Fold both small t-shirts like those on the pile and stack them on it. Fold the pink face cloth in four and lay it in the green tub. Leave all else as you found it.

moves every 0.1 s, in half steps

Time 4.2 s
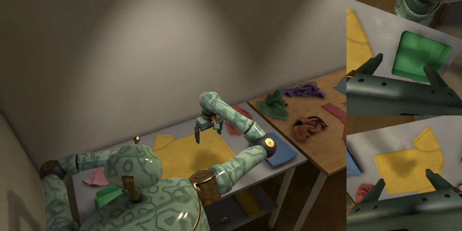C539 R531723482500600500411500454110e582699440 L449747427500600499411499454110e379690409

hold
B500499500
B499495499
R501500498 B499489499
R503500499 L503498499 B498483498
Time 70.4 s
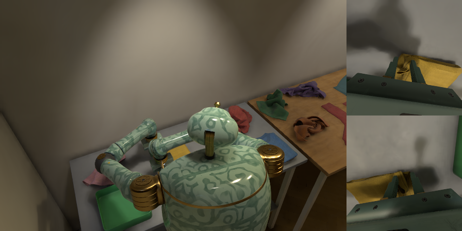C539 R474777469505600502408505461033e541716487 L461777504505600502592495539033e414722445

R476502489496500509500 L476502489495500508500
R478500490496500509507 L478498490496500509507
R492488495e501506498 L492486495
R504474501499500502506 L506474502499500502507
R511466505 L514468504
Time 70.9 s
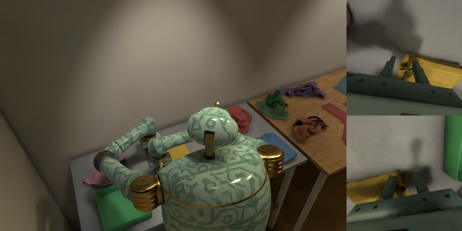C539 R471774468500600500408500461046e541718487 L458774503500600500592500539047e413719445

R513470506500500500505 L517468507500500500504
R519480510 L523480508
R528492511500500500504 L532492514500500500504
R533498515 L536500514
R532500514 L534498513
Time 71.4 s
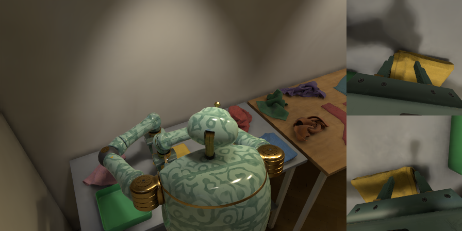C539 R478771471500600500408500461055e546714491 L465771506500600500592500539055e418717450

R521500509 L522498507
hold
R501498498
hold
R501502498 L500502500
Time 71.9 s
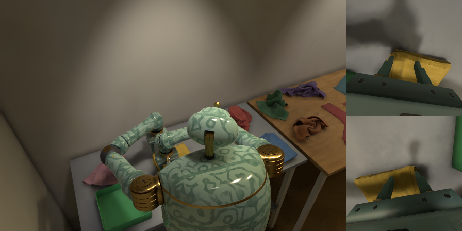C539 R479771472500600500408500461055e549714492 L467771507500600500592500539055e420717452

R502514501 L503514499
R502526501 L504526498
R502534501 L504534498
R502536501 L502534497
R502534501 L502536497
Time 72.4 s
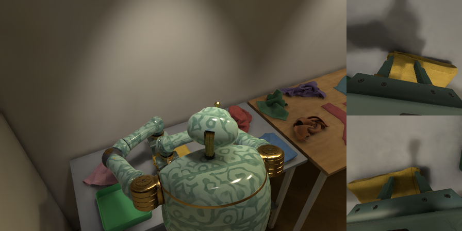C539 R480778473500600500408500461055e549719491 L468778506500600500592500539055e421721451

R502532501e504530493 L504534498
R502522501 L504522498
R503512499 L501510498
R503506499 L503504499
R504506501500500500494 L504504501500500500494
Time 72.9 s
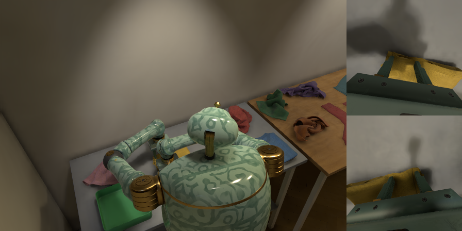C539 R480782473500600500408500461055e550723491 L469782506500600500592500539051e422724451

R508506503 L506504502
R508504503500500500490 L506502502499500502493
R507506504 L506502502
R507506504500500500493 L506502502500500500493
R508504503 L506502502
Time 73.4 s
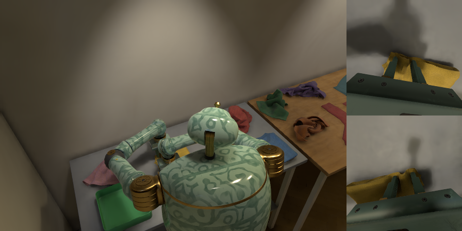C539 R482782473500600500408500461035e551723491 L470782507500600500592500539035e423724452

R506506502500500500493 L506504502500500500493
R508506503 L506502502
R508506503498500499492 L506502502500500500492
R508506503 L506504502
R508506503500500500493 L506504502500500500493
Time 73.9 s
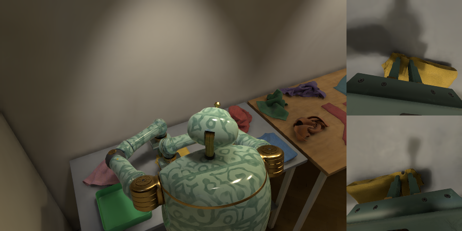C539 R483782474500600500408500461016e553723492 L471782508500600500592500539016e424724452

R508506503 L506504502
R508506503500500500493 L506504502499500502493
R508506503 L506504502
R508506503 L505504503
L503504502
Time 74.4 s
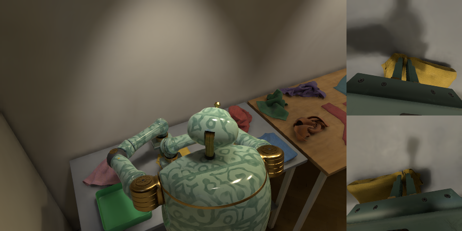C539 R484782474499600501408499461011e554723493 L473782508499600500592501539011e425724453

hold
R503506502498500499495 L503504499501500498494
L503504499501500498494
R503506499498500499495
R503506499501500498495 L500504500
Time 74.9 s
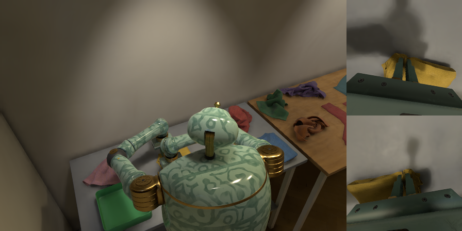C539 R484782475499600500408499461009e555723493 L473782508500600501592500539009e425724453

hold
hold
R502506501498500499500
hold
hold
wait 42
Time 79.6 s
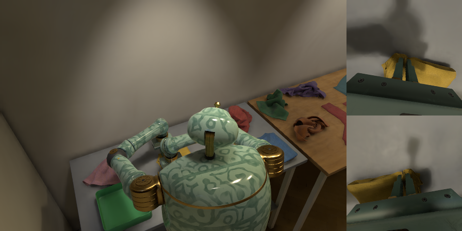C539 R484782475500600500408500461009e554723493 L473782508500600501592500539009e425724453

R506492502 L502492501
R508480503 L506478502
R508472503 L508470503
R509468501 L508468503
R508466503 L506468502
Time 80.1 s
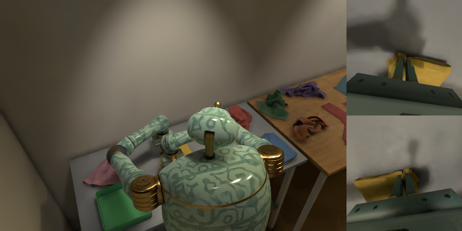C539 R486776475500600500408500461009e556719494 L474776509500600501592500539008e425721454

R506468502 L508466503
R506468502 L508468503
R506470502 L506468502
R504480501 L504480501
hold
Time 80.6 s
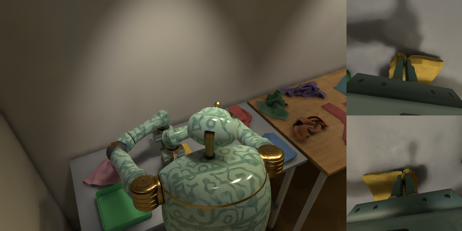C539 R487769476500600500408500461009e557713496 L476769510500600501592500539008e426716456

L501500498
hold
hold
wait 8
R504476501e503490502 L504476501
R508454503 L508452503
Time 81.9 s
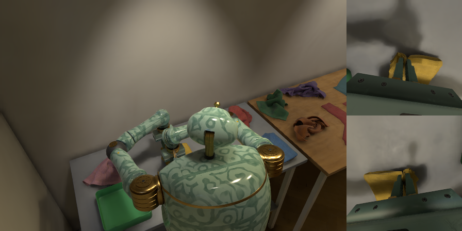C539 R488766476500600500408500461009e557712496 L476766510500600500592500539008e426715456

R511438505 L511436505
R516438505 L514436504
R519434508 L519436508
R522434510 L522434510
R527434510e526456508 L528434511
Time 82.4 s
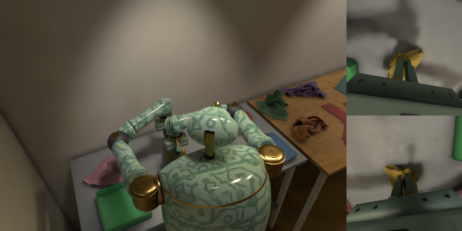C539 R492750478499600500408500461009e561699499 L480750512500600500592500539008e429704460

R532438514e529460507 L533436512
R534444513e534460506 L536442514
R538446515e536460504 L536446514
R538452515 L536452514
R536460514 L534458513
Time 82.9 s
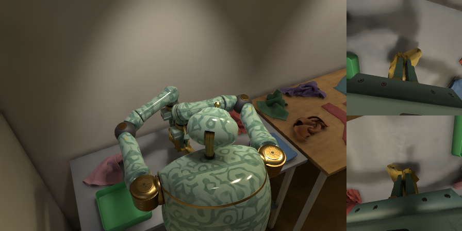C539 R501736482499600500408499461009e570689500 L489736516500600500592500539008e438694464

R532470509500490500500 L521470504500490500500
R527480503500478500500 L504480493500478500500
R523486498501474498500 L493486486501474498500
R522488495501472498500 L490488482501474498500
R522490495500472500500 L493488478500474500500
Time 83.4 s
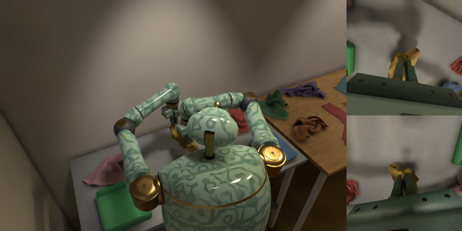C539 R508731483499600500417500444008e577687500 L490732513500600501583500556008e438688464

R523490494498472499500e515510503 L495488475498472499500
R522492493498474499500 L494490472498472499500
R520492492500474500500 L494492470500472500500
R518492490500474500500 L496492469500474500500
R521492490500472500500 L498492467500474500500
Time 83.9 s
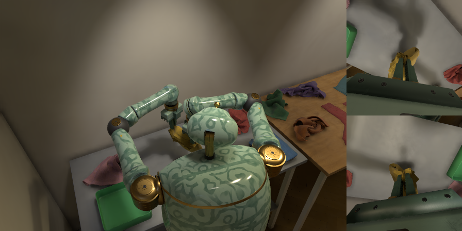C539 R514729481499600500433499425008e581689501 L489729506500600500567500575008e433684460

R519494489500472500500 L497494465500474500500
R517496489501472498500 L497494465500474500500
R517496489501474498500 L497494465498472499500
R517496489500474500500e509512501 L498494463498472499500
R517496489498472499500e511514502 L498496463497474501500
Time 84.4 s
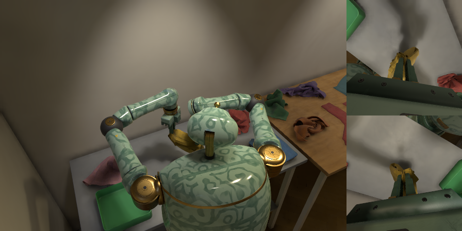C539 R518728479500600500453500412008e585690501 L488728497500600500546500589008e428679456

R515496491498472499500e509510501 L499496461500474500500
R513496492500472500500e509508501 L499498461500474500500
R513498492500474500500e504512501 L499498461500474500500
R513498492500472500500e504508501 L502498461498472499500
R513498492500472500500e506500499 L500496460498472499500
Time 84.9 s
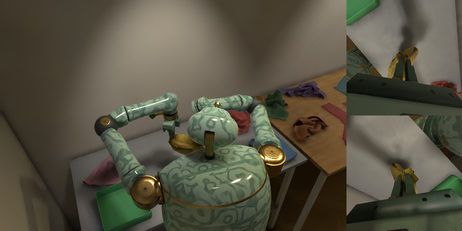C539 R522728477500600500477500403008e586693501 L488728487500600500523500597008e424674452

R510498492500474500500e508490498 L502498461500474500500
R510498492500474500500 L502496461500474500500
R509498494500472500500 L504498462499472502500
R508498496500472500500 L504498462498472499500
R505500496500472500500e506494499 L505498463498474499500
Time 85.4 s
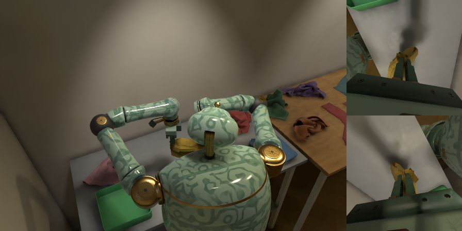C539 R524728475500600499501499400008e588693501 L488728477500600500499500600007e422668448

R505498496500472500500 L504498462498474499500
R504498498500474500500 L505498463500474500500
R504500498500474500500 L507500464500474500500
R501500498500472500500e501494498 L508500467500474500500
R501498498500474500500 L507500471498474499500
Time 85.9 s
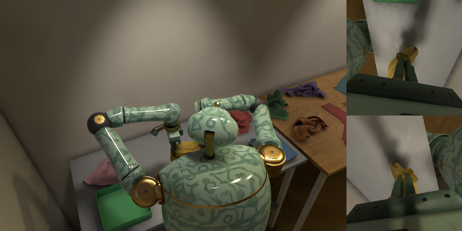C539 R524728475500600500525500403008e589692501 L489728468500600501475499597007e421663444

R500498500502484501500 L505498482498484499500
R500500500
L501498498
hold
hold
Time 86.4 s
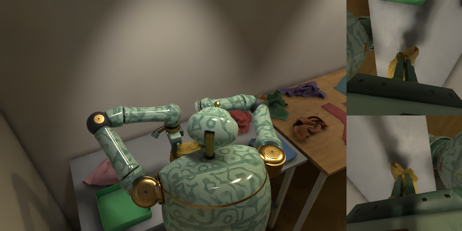C539 R524728475500600500530500405008e589692501 L490728466500600500471500596007e422662443

hold
hold
hold
hold
hold
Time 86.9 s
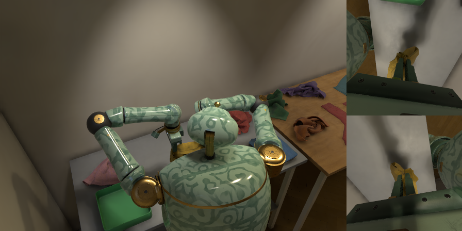C539 R524728475500600500530500404008e589692501 L490728466500600500471500596007e422662443

hold
hold
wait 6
B500497501
B499492502
B498486502
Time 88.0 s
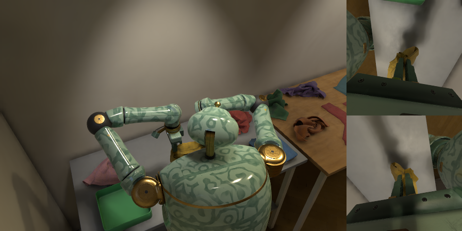C539 R525728475500600500530500405008e590692501 L491728467501600500471500596007e423662443

B497479503
B497473504
B497468506
B496464506
B495459507
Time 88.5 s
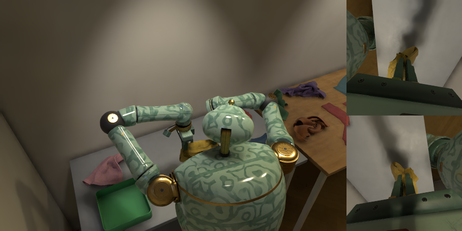C539 R538728478500600500531500405008e603692505 L504728468501600500469500595007e436662444

B494454508
B494449509
B494446509
B494444509
B493441510
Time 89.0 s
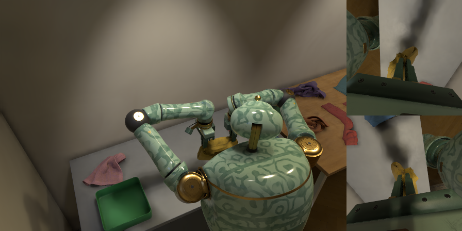C539 R562728482500600500534500406008e625692511 L528728472501600500466500594007e461662445

B493439510
B493437511
B493436511
B493436511
L498500499500498500500 B493437510
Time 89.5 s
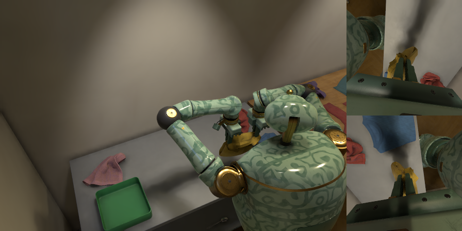C539 R590728489500600500538500407008e653692520 L557728477500600500463500593007e491662448

B493437510
B493439510
L501498498 B493441510
B494444510
B494447509
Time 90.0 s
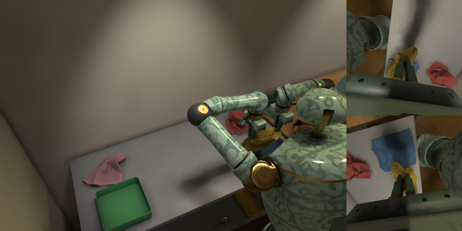C539 R618728496500600500541500409008e679692530 L585728483500600500458500591007e520662451

B494451508
B495456507
B496461507
B496465506
B496470505
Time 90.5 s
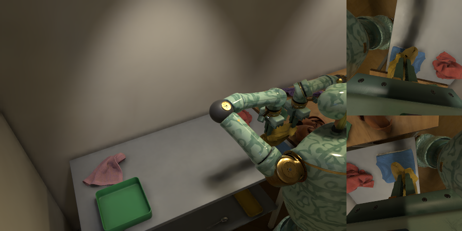C539 R637728502500600500544500410008e697692537 L604728488500600500456500590007e540662455

B497476504
B498482503
B499488502
B499494501
hold
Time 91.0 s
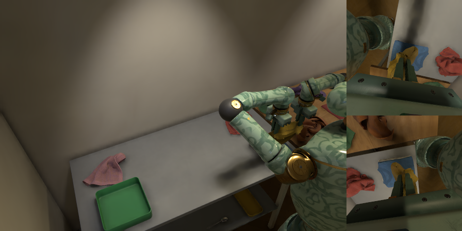C539 R645728504499600500545500411008e704692540 L612728490500600500455500589007e548662456

hold
hold
hold
hold
hold
hold
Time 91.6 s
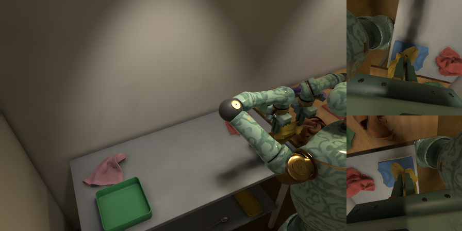C539 R644728504500600500545500411008e704692540 L612728490501600500455500589007e548662456

hold
hold
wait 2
R503504495493500496500 L503504495493500496500
R504510491487500494500 L504510491487500494500
R505512489484500492500 L505512489484500492500
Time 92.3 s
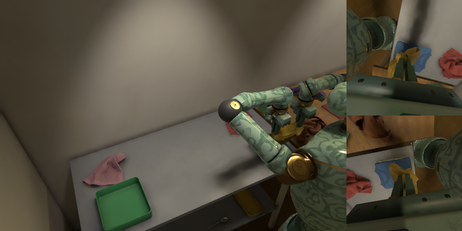C539 R645729503503600494544494411008e704693540 L612729489503600494455507589007e548663457

R506512487484500492500 L505512489484500492500
R506510487484500492500 L505512489484500492500
R506512487483498493500 L505512489484500492500
R505512489483500493500 L506512487481500492500
R505510489484500492500 L506512487481500492500
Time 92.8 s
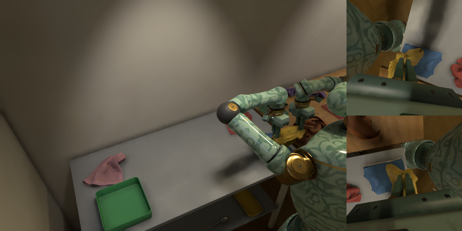C539 R646732500509597479543477413008e705697540 L613732486511597478457524587007e547668459

R505510489484500492500 L505512489484500492500
R505510489482500491500 L505510489484500492500
R507512490482500491500 L505510489484500492500
R507510490484500492500 L507510490486500493500
R503506492491500496500e498518499 L504506493492500495500
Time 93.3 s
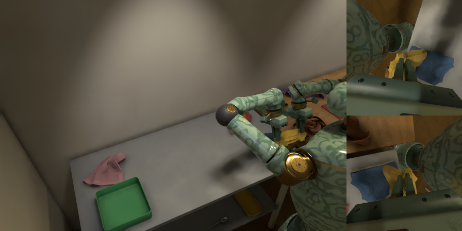C539 R647735498517592465541462417008e705701540 L615735484517592466459539583007e546673461

L502502497497500498500
hold
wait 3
R501498498
R502498497 L501498496
R505502492500498500500 L506502487499496502500
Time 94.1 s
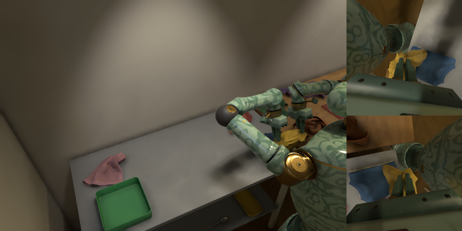C539 R647735497516592465541461417008e704702540 L615735483518592465459539582007e546673462

R510506485501494503500 L511504479501494503500
R511506479501492503500 L515506474501494503500
R511506479501494503500 L514506471501494503500
R511506479501494503500 L514506471501494503500
R511506479501494503500 L514506471501494503500
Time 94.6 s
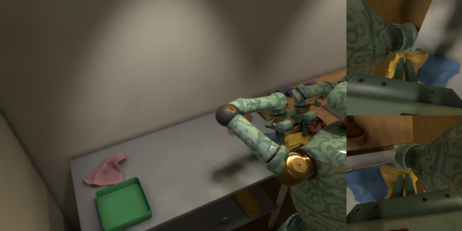C539 R650737493516593467546463419008e705704540 L618737477517593466454538580007e546672461

R511506479501494503500 L516506472501494503500
R510506481499494504500 L514506475501494503500
R505512489 L507512486
R499516502 L500516500
R485512531497500498500e498514499 L484512528497500498500
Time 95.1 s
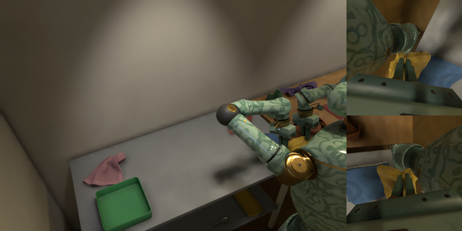C539 R652740490515593468550465421008e705707540 L620740473517593467450536579007e547672462

R470506557493500496500e496508499 L470506557492500497500
R464506570492500495500e491500499 L463506571491500496500
R463510571492498497500e488488500 L462510573492500497500
R464520570492498497500 L464520570492500497500
R465530568492500497500 L466530566493500496500
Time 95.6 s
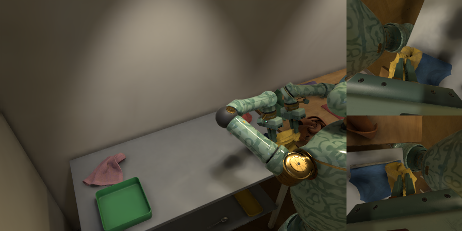C539 R643743506519590461549457424008e703707540 L612743489519590461451544576007e547678465

R467542565493500496500 L468542563492500495500
R469550558493500496500e470514495 L469550558492500497500
R474554550495500497500e473518494 L474556550494500498500
R479556543496500499500 L480558542497500498500
R484558532 L484558532
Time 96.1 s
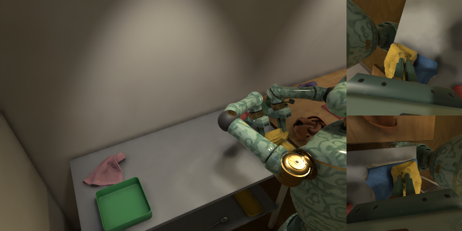C539 R636756521522586455547450427008e696713538 L605756504523586455453550573007e551690472

R486556525 L486556525
R491544513 L493544514
R496530507 L497530508
R498522503 L499522504
R498520503 L499520504
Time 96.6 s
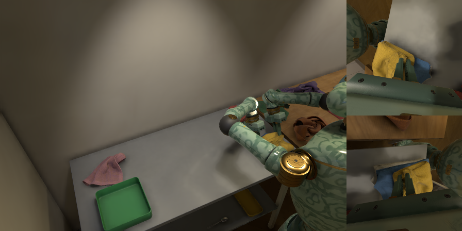C539 R634766525522587455548450427008e693719536 L602766508523586455453550573007e553698474

R499514502 L499514502
R500504500
hold
hold
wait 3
R497500505503500499500 L497500505502500501500
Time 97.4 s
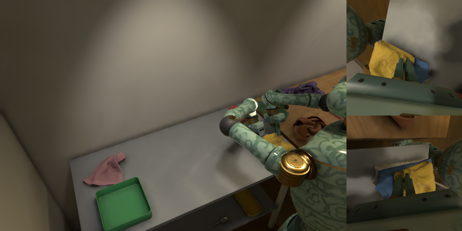C539 R633768526522587455548450427008e692721536 L602768508523586455453550573007e553699474

R494500513504500501500 L495500511503500502500
R493502514505500503500 L493500514505500503500
R493502514505500503509 L491500513505498503500
R495502511509500504500 L493500510510498507500
R495500508517500507510 L495502508514500507506e493482493
